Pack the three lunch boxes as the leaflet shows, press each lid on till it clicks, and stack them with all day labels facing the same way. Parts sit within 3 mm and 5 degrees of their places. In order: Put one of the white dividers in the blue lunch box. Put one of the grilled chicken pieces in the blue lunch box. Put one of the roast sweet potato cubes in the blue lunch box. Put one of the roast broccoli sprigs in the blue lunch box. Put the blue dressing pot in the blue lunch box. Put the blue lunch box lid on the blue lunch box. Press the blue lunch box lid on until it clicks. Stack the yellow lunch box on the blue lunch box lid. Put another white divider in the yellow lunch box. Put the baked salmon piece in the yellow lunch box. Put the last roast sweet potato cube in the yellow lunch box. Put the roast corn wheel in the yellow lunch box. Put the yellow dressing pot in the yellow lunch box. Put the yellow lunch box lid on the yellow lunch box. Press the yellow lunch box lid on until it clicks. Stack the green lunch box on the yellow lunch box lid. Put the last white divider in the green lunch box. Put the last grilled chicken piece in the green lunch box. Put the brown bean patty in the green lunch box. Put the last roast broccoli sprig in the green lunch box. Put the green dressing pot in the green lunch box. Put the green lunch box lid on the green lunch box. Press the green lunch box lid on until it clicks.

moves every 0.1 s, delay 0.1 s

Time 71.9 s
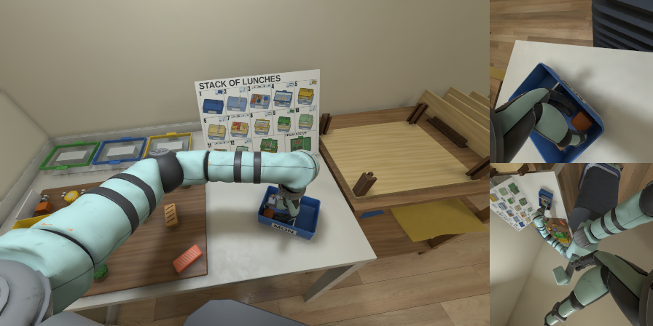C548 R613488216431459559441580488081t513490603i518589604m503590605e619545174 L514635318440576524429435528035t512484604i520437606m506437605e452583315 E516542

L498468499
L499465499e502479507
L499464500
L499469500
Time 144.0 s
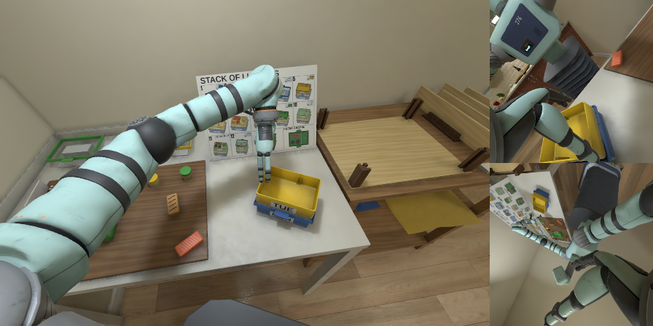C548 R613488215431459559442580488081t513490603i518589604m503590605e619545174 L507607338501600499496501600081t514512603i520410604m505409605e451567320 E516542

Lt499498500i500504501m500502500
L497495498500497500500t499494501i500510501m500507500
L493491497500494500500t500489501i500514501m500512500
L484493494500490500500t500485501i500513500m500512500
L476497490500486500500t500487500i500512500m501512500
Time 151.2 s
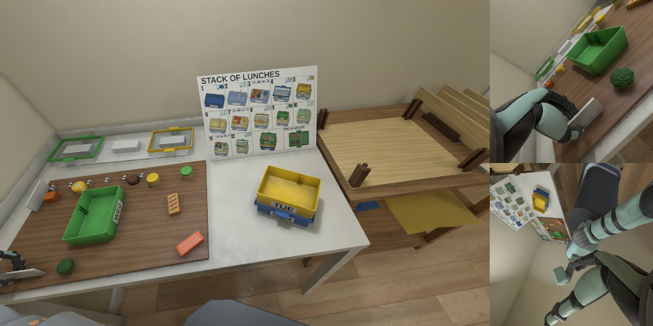C548 R613488216431459559442580488081t513490603i518589604m503590605e620545175 L354634279500600500513500401018t513476604i520446605m506445605e393592194 E516542

Li500505500m500505500
Lt500496500i500505500m500505500
Li500505500m500505500
Lt500497500i500505500m500505500
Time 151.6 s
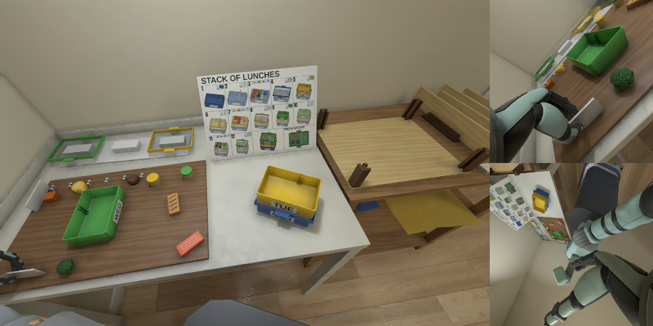C548 R613488216431459559442580488081t513490603i518589604m503590605e620545175 L354634279500600500513500401007t513471604i520452606m506452605e393592194 E516542

Lt500497500i500506500m500505500
Lt500496500m500504500
Lt500497499i499502499m500501499
Lt501490496i498504497m499503497
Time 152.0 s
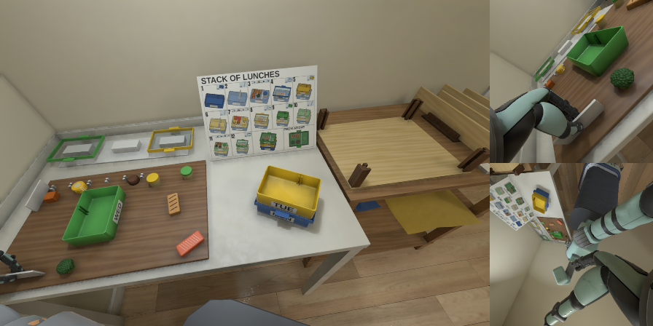C548 R613488216431459559442580488081t513490603i518589604m503590605e620545175 L354634279500600500513500401002t513470605i521456606m506456606e393592194 E516542

Lt501484494i498506497m499506496
Lt502485494i498507497
Lm499507497
Li498508497
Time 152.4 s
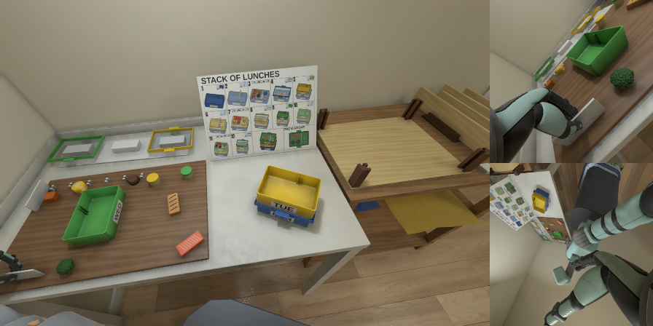C548 R613488216431459559442580488081t513490603i518589604m503590605e620545175 L354634279500600500513500401000t513468604i520456605m505456605e393592194 E516542

Lt501487495
Li498509496m500507496
hold
L500493501
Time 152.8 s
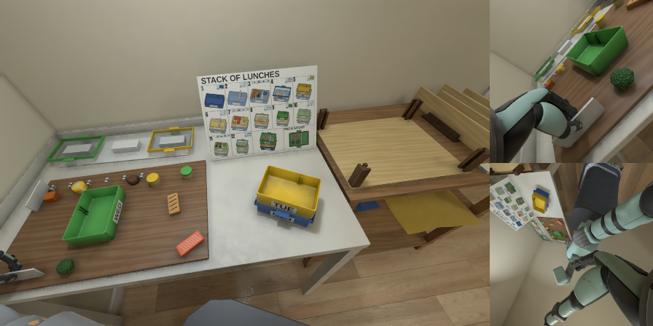C548 R613488216431459559442580488081t513490603i518589604m503590605e620545175 L354634279500600500513500401000t513468604i519456605m505456605e393592194 E516542

L501483501
L507474504500504500500e493487497
L518469509500510500500e489483500
L530472515500514500500e488484502
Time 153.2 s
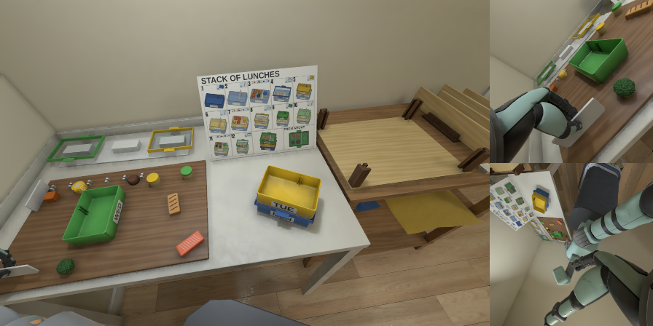C548 R613488216431459559442580488081t513490603i518589604m503590605e620545175 L357626280500600500508500400000t513468604i519456605m505456605e391588193 E516542

L540482520499516499500e489492506
L545490523499517499500e489498511
L547493524500517499500e488498513
L547494524500516499500e486499518
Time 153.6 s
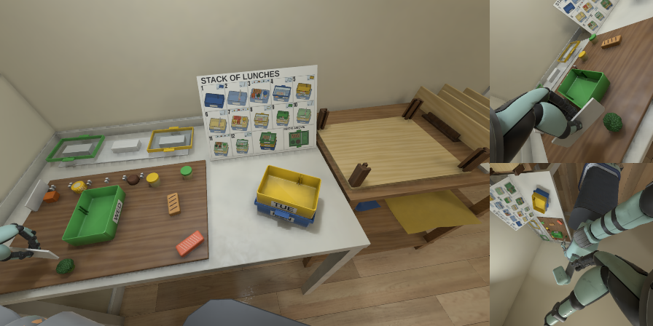C548 R613488216431459559442580488081t513490603i518589604m503590605e620545175 L374618288499600500485499401000t513468604i519456605m505456605e386584195 E516542

L548494524500517499500
L548493523500517499500
L548493523501517499500
L548494523501517499500
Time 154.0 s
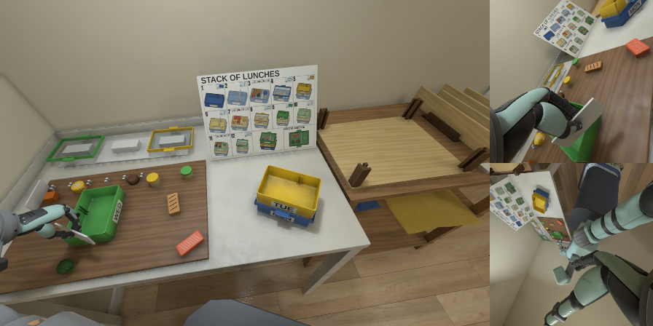C548 R613488216431459559442580488081t513490603i518589604m503590605e620545175 L395616298500600499461499408000t513468604i519456605m505456605e379582205 E516542

L548493522500517499500e484500542
L548493521500516499500e486500546
L549493520500516500500e487498549
L549493519500517499500
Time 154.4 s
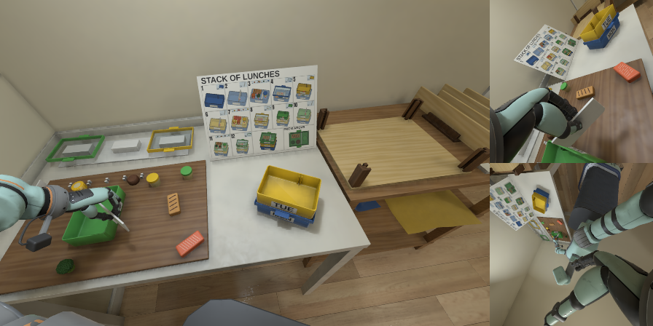C548 R613488216431459559442580488081t513490603i518589604m503590605e620545174 L416614308500600500440499420000t513468604i519456605m505456605e372582223 E516542

L550492518500517499500
L550492516501517499500
L551492515501517499500e504493559
L551492514500516499500e510494561
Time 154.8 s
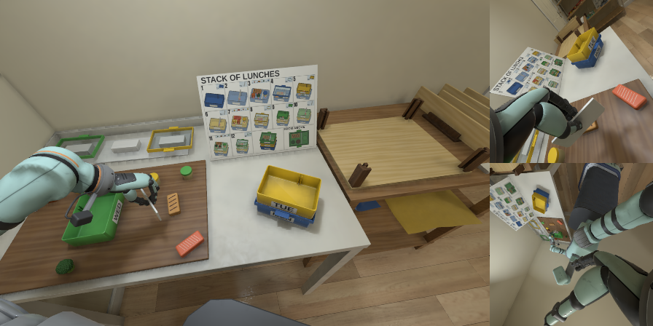C548 R613488216431459559442580488081t513490603i518589604m503590605e620545174 L438611315499600500421499438000t513468604i519456605m505456605e368578247 E516542

L550492512500516499500e516498559
L551492511500517499500e522505557
L552492510501517498500e529511554
L552492509501517498500e535514551
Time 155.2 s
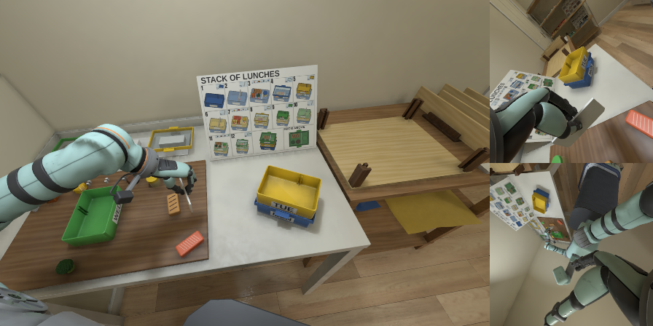C548 R613488216431459559442580488081t513490603i518589604m503590605e620545174 L460608320499600499409499459000t513468604i519456605m505456605e375577273 E516542

L552492507500517499500e541514549
L552491506500517499500e545514545
L553491504501516499500e548511540
L553492504501516499500e550508536
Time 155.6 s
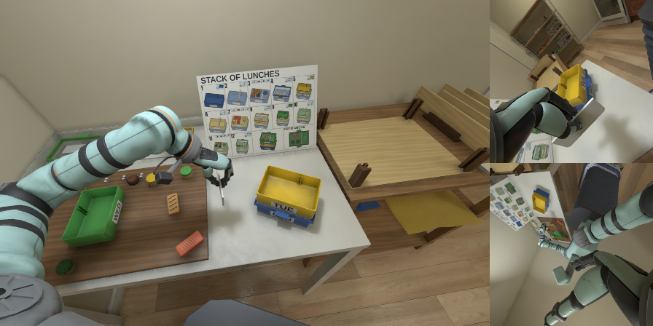C548 R613488216431459559442580488081t513490603i518589604m503590605e619545174 L483605323499600499401499483000t513468604i519456605m505456605e392582295 E516542

L552492503500517499500e552505532
L552492503500517499500e554502528
L553492503501516499500e555499523
L552493503501516499500t500487495i499508497m500506497e556497519
